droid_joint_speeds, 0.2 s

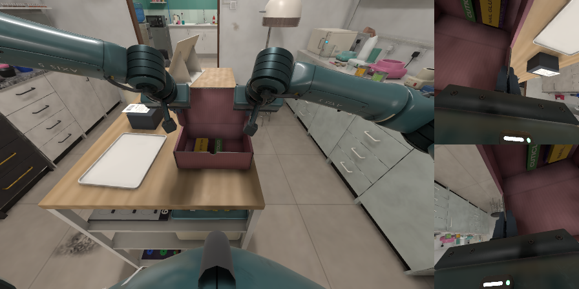R joints 93 32 -78 111 -126 94 78, 533 -100 1017, 68 -4 -73, 7 100 1, 3. L joints 131 31 -123 112 -106 59 86, 543 122 1020, 68 0 -73, 0 100 0, 3. Torso joints 316. Base. Head 0 41. Camera 113 0 1252, 75 0 -66, 0 -100 0

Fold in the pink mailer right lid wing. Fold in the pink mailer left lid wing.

[-0.07, -0.11, -0.20, 0.32, -0.58, 0.23, 0.69, 0.97, -0.02, -0.14, -0.07, 0.34, -0.68, 0.27, 1.04, 0.97, -0.002, 0.000, 0.000, 0.00, 0.00, 0.00]
